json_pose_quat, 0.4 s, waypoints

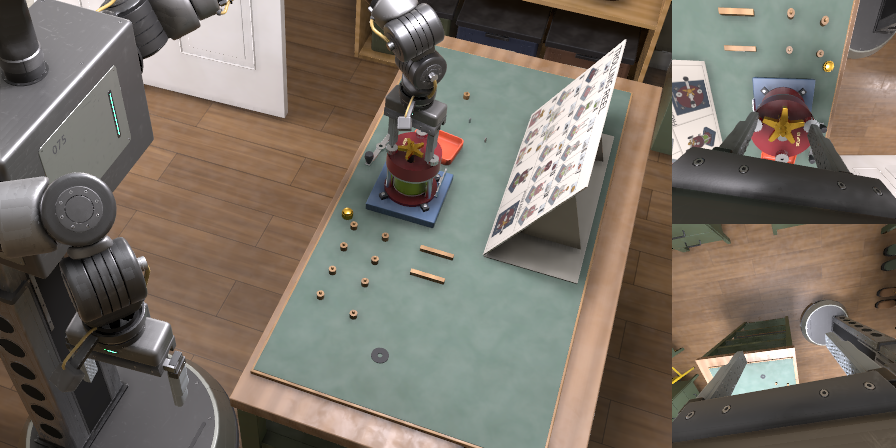R 440 -371 458, 0 0 -100, -99 -10 0, 110. L 551 429 184, 0 0 -100, -98 18 0, 70. Base. Camera 868 -813 1418, -23 61 -76, 93 37 2
{"right": {"position": [0.440, -0.371, 0.458], "rotation": [0.001, 0.743, -0.669, 0.001], "gripper": 0.110}, "left": {"position": [0.551, 0.429, 0.184], "rotation": [0.001, 0.641, -0.767, 0.000], "gripper": 0.070}, "base": [0.000, 0.000, 0.000]}

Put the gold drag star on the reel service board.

{"left": {"position": [0.552, 0.427, 0.184], "rotation": [0.001, 0.228, -0.974, 0.000]}}
